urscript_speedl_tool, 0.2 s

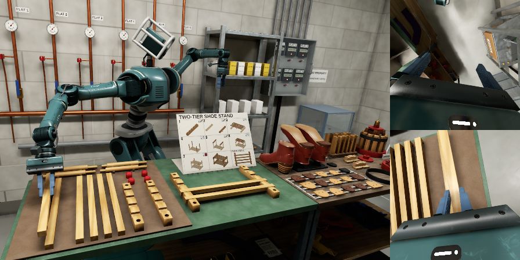R -476 504 820, 24 82 -52, -91 1 -41, 21. L 191 215 1815, 0 100 0, 33 0 94, 110. Base. Camera 578, 2 28 96, 100 -7 0

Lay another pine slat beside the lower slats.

speedl(in_tool([0.043, -0.224, -0.044, 0.28, -0.01, -0.41]), a=5) # right
rq_move(255) # right
speedl(in_tool([0.000, 0.000, 0.000, 0.00, 0.00, 0.00]), a=5) # left
rq_move(0) # left
set_base([0.000, 0.000, 0.00])
